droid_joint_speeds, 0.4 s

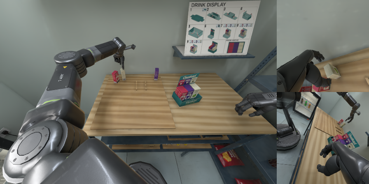R joints 85 24 -62 30 102 -103 -96, 587 -247 134, 0 -1 -100, -26 97 -1, 31, tips 15 24 124, 24 70 126, 7 70 126, -10 40 66, -22 39 60. L joints 100 58 -101 59 64 -68 59, 590 578 153, 0 0 -100, -62 -79 0, 70, tips 15 -4 124, 24 -89 126, 6 -89 125, -10 -41 66, -21 -39 60. Torso joints 310. Base. Head 35 43. Camera 76 48 545, 58 41 -70, 57 -82 -2

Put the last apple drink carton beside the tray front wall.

[0.00, 0.00, 0.00, 0.00, 0.00, 0.00, 0.00, 0.68, 0.000, 0.000, 0.000, 0.000, 0.000, 0.000, 0.000, 0.000, 0.000, 0.000, 0.000, 0.000, 0.000, 0.000, 0.000, -0.14, 0.01, 0.00, 0.02, -0.05, 0.11, 0.12, 0.37, -0.001, -0.012, 0.000, -0.001, 0.011, 0.000, 0.000, 0.013, 0.000, 0.000, 0.000, 0.000, 0.000, 0.000, 0.000, 0.000, 0.000, 0.000, 0.000, 0.00, 0.00]
